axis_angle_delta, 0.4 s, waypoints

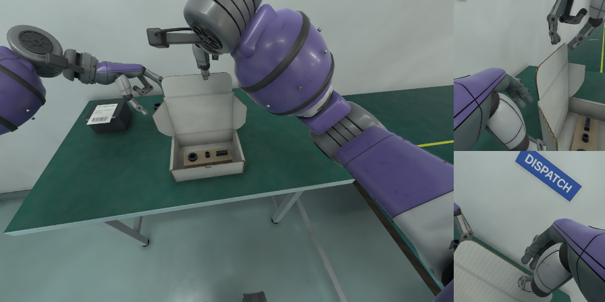R 586 -21 279, 38 4 -93, 93 2 38, 18, tips 15 31 124, 24 65 126, 6 64 126, -10 40 65. L 599 123 193, -20 -46 -87, -70 69 -20, 61, tips 15 -9 124, 24 -84 125, 7 -85 125, -10 -40 66. Base. Camera 177 -12 458, 63 -10 -77, -16 -99 0

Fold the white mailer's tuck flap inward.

right position: 0.0 0.0 0.0; rotation: -0.13 -0.18 -0.97 0.3; gripper: 2.1; thumb: 0.1 -0.2 0.0; index: 0.0 0.1 0.0; middle: 0.0 0.0 -0.1; ring: 0.0 0.0 0.1
left position: 0.0 -0.4 -0.1; rotation: -0.55 0.83 -0.13 1.0; gripper: 6.1; thumb: 0.0 0.0 0.0; index: 0.0 0.1 0.0; middle: 0.0 0.1 0.0; ring: 0.0 0.0 0.0
base: 0.0 0.0 0.0
